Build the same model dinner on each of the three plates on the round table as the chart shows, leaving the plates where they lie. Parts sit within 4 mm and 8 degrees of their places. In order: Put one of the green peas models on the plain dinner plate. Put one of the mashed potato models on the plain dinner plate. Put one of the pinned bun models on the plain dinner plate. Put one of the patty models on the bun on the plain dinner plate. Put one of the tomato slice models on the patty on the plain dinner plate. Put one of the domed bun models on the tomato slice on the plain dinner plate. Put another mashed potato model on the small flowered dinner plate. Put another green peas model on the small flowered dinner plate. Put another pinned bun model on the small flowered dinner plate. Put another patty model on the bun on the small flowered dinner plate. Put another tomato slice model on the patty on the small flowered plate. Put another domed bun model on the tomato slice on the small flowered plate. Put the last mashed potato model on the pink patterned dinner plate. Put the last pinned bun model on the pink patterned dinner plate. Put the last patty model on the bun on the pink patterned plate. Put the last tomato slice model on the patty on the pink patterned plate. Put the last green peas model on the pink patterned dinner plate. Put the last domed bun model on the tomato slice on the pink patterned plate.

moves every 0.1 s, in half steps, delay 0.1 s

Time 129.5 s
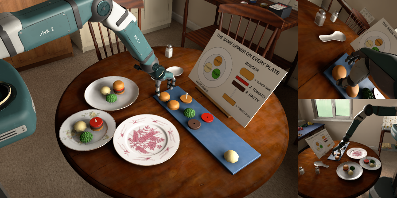C541 R519691484500600499573500569062t515508625i524585626m507585625e462567426

hold
hold
R499510497
R498520499
R498528499
R500528500
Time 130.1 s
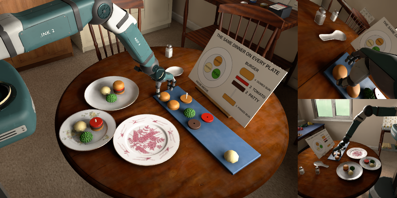C541 R519693484500600500573500569062t515508625i524585626m507585625e462569426

R500522500
R498516499
R500508500
hold
hold
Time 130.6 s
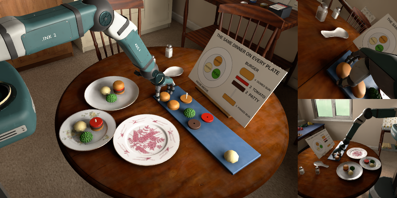C541 R519698484500600500573500569062t515508625i524585626m507585625e463574426

Rt500504500i500496500m500495500
hold
Rt500504500m500495500
Rt500504500i500496500m500495500
Rt500504500i500495500m500495500
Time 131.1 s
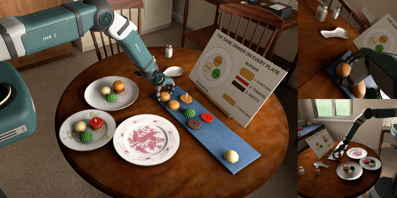C541 R519698484500600500573500569054t515512625i524581626m507581625e463574426

Rt500499500i500495500m500499500
Rt500500499i500499500m500499500
Rt500506499i499498499m500497499
R500502500t501513499i499496499m500494499
Rt501516498i499493499m500493498
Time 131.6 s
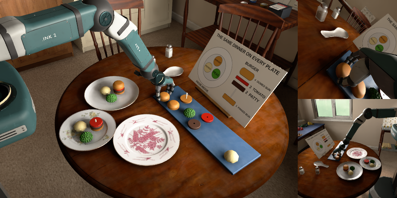C541 R519698484500600500573500569051t515512624i524578625m506578625e463574426

hold
Rt501515498i499492499m500492498
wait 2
R498486499
R496472495
R484468488
R466474475
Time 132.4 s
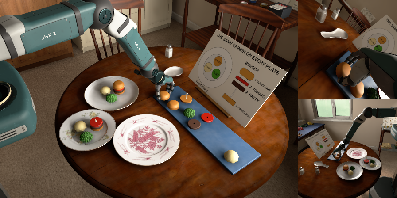C541 R518695483500600500573500569049t515514624i524578625m507578625e462571426

R447482464
R432488453500498500500
R421490444
R416488441499498502500
R414488440499496502500
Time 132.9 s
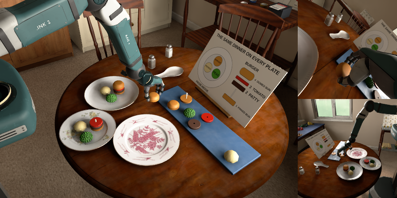C541 R503691473501600501572499570049t515514624i524578625m506578625e460557425

R413490439
R413492439499496502500
R413494439499494502500
R413492442499494502500
R413492442499494502500
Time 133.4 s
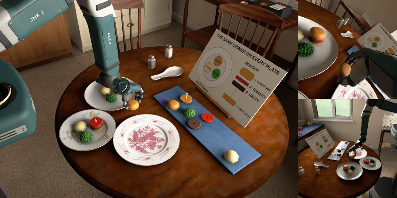C541 R480688456500600500569500572049t515514624i524578625m506578625e456548425

R414492440500494500500
R418492442500494500500
R427492450499494502500
R440494460499494502500
R456496472
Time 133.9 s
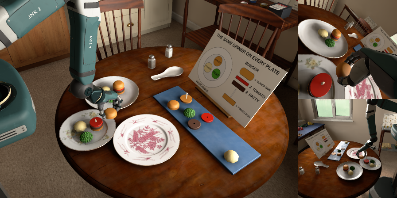C541 R458685440500600500565500576049t515514624i524578625m507578625e452546428

R470496480499498502500
R484498491500498500500
hold
R500500500
Rt500515498i500492499
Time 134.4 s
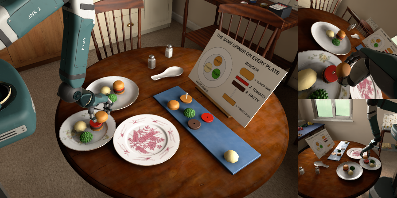C541 R451685436500600500563500577049t515514624i524578625m507578625e451547429

R498500499
R490502501500498500500
R483502501500494500500
R480504502500494500500
R478506501500494500500
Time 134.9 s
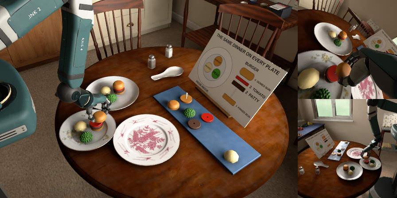C541 R449685436500600500561500579049t514514624i524577625m507578625e450548430

R480508502499494502500
R482510503499494502500
R490514501
R497516501
hold
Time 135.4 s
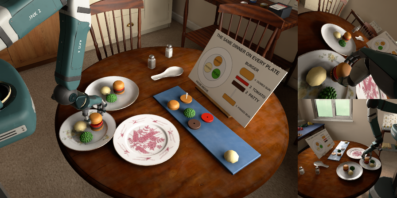C541 R445688436500600500558500581049t514514624i524577625m507578625e448551434

hold
hold
R500508500
R500516500t501511499i499494499m499494499
Rt500504500i500498500m500498500
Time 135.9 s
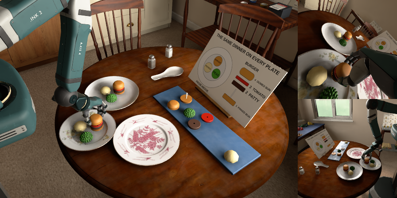C541 R445690437500600500558500581049t514514624i524577625m507578625e448553434

Rt500499500i500501500m500501500
Rt500497500i500503500m500503500
R500502500t500496500i500504500m500504500
hold
Rt500499500i500503500m500503500
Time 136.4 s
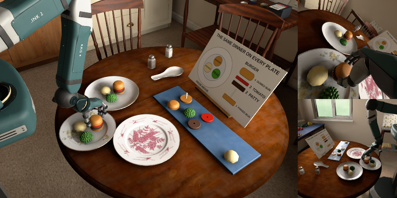C541 R445691437500600500558500581056t514510624i524581625m506581625e448555435

hold
Rt501501500
Ri499501500
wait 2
R501484498
R503470499
R510466494500504500500
R523470493500508500500t500498500i500502500m500502500
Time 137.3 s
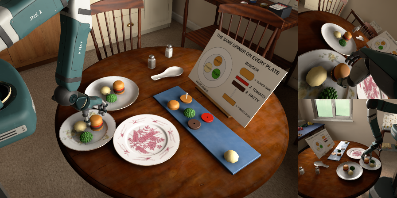C541 R445688437500600500558500581058t515510624i524583625m506583625e448551434

R544482484500516500500
R564494478500522500500
R585502471500526500500
R596506466500528500500
R605504464501530498500
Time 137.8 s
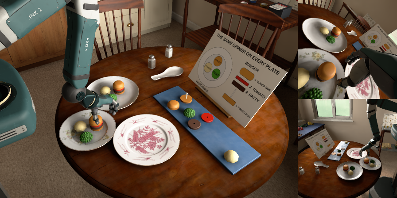C541 R458684432499600500570500571061t515509624i524585625m506585625e456545424

R607502464501528498500
R606500465498526499500
R608498466498524499500
R606498465500522500500
R605498464500520500500
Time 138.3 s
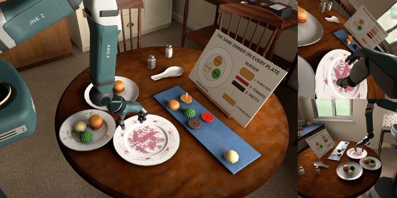C541 R487685424500600500586500551062t515509624i524585625m506585625e468544408

R606500465498518499500
R606502465499518497500
R605502464501516498500
R605500464500516500500
R605502464500514500500
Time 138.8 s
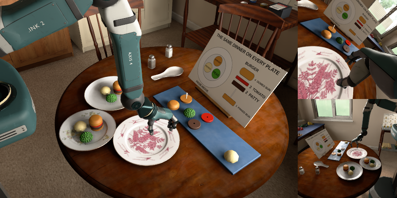C541 R515685415500600500594500535062t515509624i524585625m506585625e474546396

R605502464499512497500
R606500465499512497500
R604500466500512500500
R604500466500510500500
R604502466499510497500
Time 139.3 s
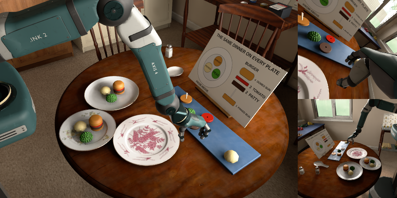C541 R543685407499600500597501524062t515509624i524585625m506585625e480553387

R603504468501510498500
R598508467501508498500
R586512472499506497500
R572514477499504497500
R551514484501504498500
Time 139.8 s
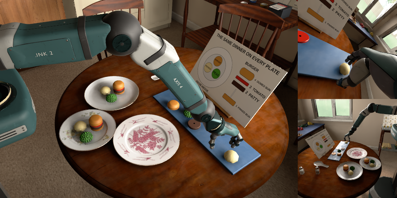C541 R570687398499600500599501516062t515509624i524585625m506585625e484569381

R532512489
R515508495
R505502499
R500500500500500500500
hold
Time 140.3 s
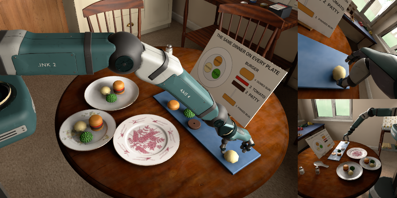C541 R578690396500600500599500514062t515509624i524585625m506585625e485579379

hold
R500512500
R498524499
R498530499
R500530500
R500526500
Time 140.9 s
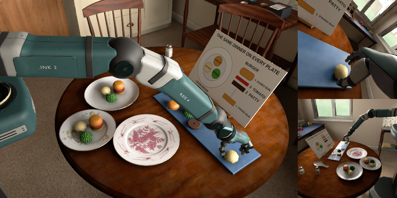C541 R578694396500600500599500514062t515509624i524585625m506585625e485583379

R500520500
R500510500
hold
hold
Rt500506500i500495500m500495500
hold
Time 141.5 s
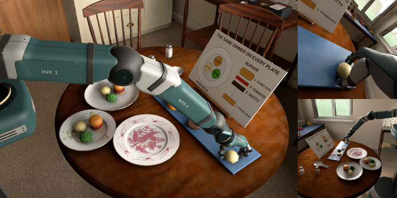C541 R578698396500600500599500514062t515509624i524585625m506585625e484587379

Ri500495500m500495500
Rt500504500i500495500m500495500
Rt500504500i500495500m500495500
Rt500499500i500495500m500499500
Rt500503500i500499500m500499500
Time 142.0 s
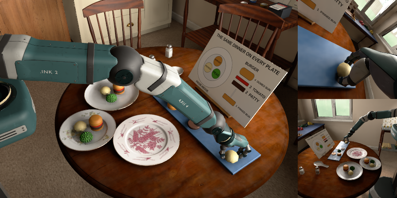C541 R578698396500600500599500514050t515514624i524578625m506579625e484587379

Rt501509499i500498500m500497499
Rt501516498i500496499m500494498
Ri499494499
Rt501515498i499492499m500492499
Rm500492499
hold
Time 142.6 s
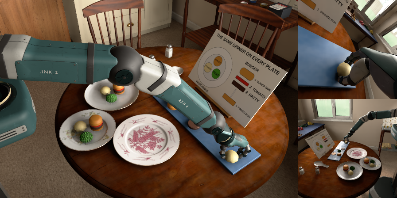C541 R578698396500600500599500514047t515516624i524578625m506578625e484587379

hold
R499486502
R495474501
R480470507500498500500
R461474512500496500500
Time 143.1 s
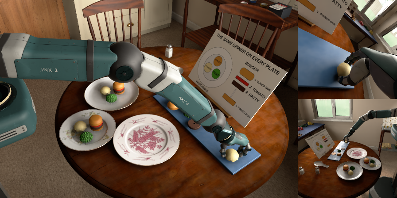C541 R578695396500600500599500514047t515515624i524577625m507578625e485584379

R439480520500496500500
R420486525500494500500
R408490529500492500500
R403494531499492502500
R400496532499490502500
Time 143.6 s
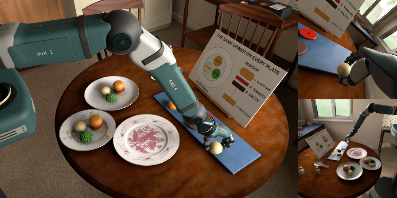C541 R560690401501600500598499519047t515515624i524577625m507578625e483565383

R401498534499490502500
R398502535501490503500
R398504535501490503500
R399502533500488500500
R401502534500486500500
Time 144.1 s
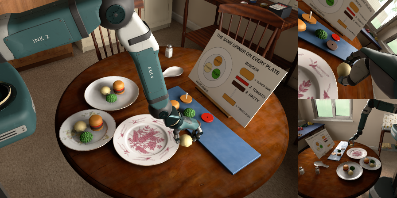C541 R533690410500600500596500528047t515515624i524577625m507578625e479554390

R400502536499486502500
R400498536499486502500
R401498534499484502500
R405498532500484500500
R417502530500486500500
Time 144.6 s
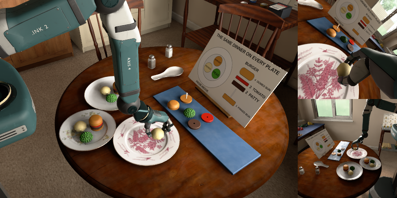C541 R506690418500600500591500541047t515515624i524577625m507578625e474550400

R432504525501488503500
R449506519499490502500
R465506512500492500500
R482504508
hold
